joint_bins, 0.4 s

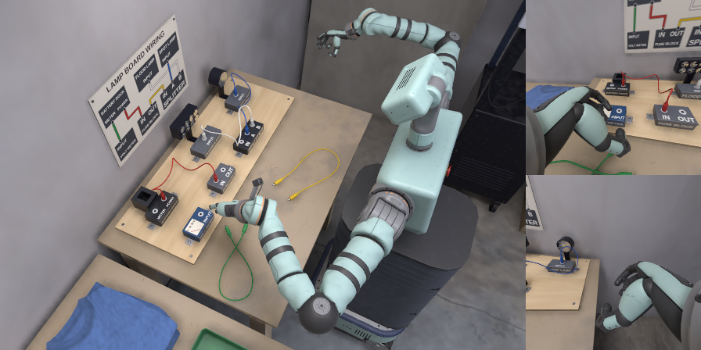R joints -9 91 30 114 105 -63 78, 470 -400 1084, 23 52 -82, 91 -41 0, 24, tips 13 14 90, 14 64 91, 5 37 62. L joints 20 93 -8 128 78 -62 119, 485 314 1030, 30 -53 -79, -83 -55 5, 24, tips 13 -14 91, 14 -65 91, 6 -36 62. Torso joints 230. Base. Camera 93 855 2120, 26 -51 -82, -89 -45 0

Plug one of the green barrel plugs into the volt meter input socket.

128 128 127 128 128 129 128 74 128 128 128 128 128 128 128 128 128 53 107 200 150 93 101 178 75 128 128 128 128 128 128 128 128 128 128 128 128 128
